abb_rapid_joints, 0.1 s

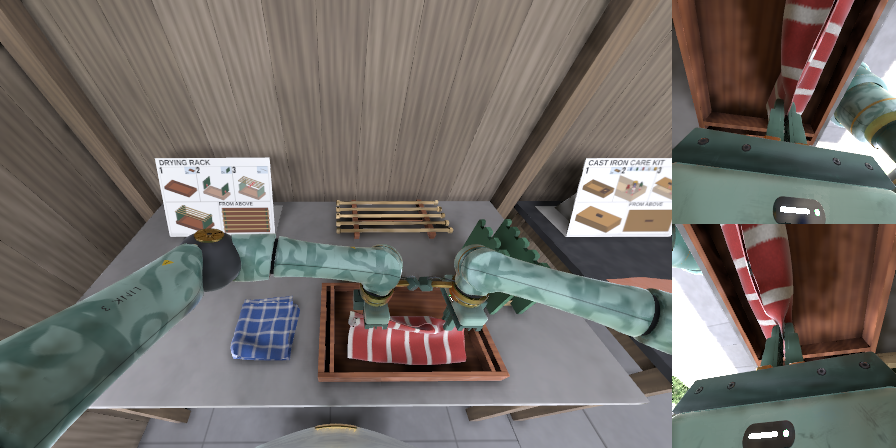R joints 53 58 -78 113 95 -97 -5, 346 -275 104, -9 0 -100, 100 -1 -9, 5. L joints 72 -4 -101 79 103 -93 24, 351 -82 105, -8 1 -100, -100 1 8, 3. Torso joints 445. Base. Head 0 44. Camera 117 0 666, 72 0 -69, 0 -100 0
T_ROB_R: MoveAbsJ [52.6,57.9,-77.9,112.9,95.5,-97.0,-5.1], vmax, fine, tool0;
T_ROB_R: g_MoveTo 5.1;
T_ROB_L: MoveAbsJ [71.8,-3.8,-101.4,79.1,102.7,-92.8,23.5], vmax, fine, tool0;
T_ROB_L: g_MoveTo 3.5;
Set_torso [445.4];
Set_base [0.0,0.0,0.0];
Set_head [0.0,44.0];

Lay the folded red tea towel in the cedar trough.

T_ROB_R: MoveAbsJ [49.2,55.0,-76.8,107.5,85.3,-89.8,-9.5], vmax, fine, tool0;
T_ROB_R: g_MoveTo 0.0;
T_ROB_L: MoveAbsJ [69.2,-5.2,-102.7,73.2,93.8,-88.7,20.0], vmax, fine, tool0;
T_ROB_L: g_MoveTo 1.0;
Set_base [0.0,-0.2,0.0];
